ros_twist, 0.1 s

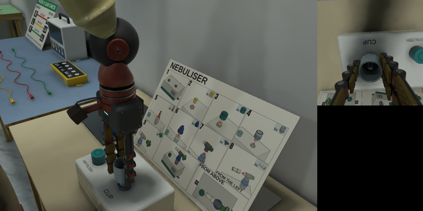R 401 -126 142, 0 0 -100, 0 100 0, 40. Camera 198 -529 550, 52 70 -49, 81 -59 1

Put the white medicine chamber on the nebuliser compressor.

twist: {linear: {x: 0.002, y: -0.006, z: -0.032}, angular: {x: 0.00, y: 0.00, z: 0.00}}
gripper: {position: 0.031}
